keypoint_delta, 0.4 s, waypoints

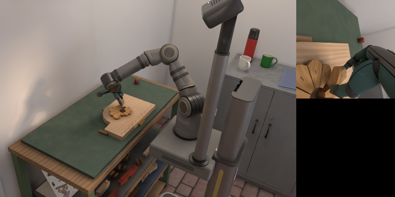R -85 858 1328, 37 93 0, 0 0 100, 25, tips 13 13 105, 12 63 106, 5 37 56. Base. Camera 948, 4 53 85, 100 -7 0

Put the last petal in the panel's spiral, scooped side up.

R518507511491500497503500466t500505499i501494499m500500500 B500500500
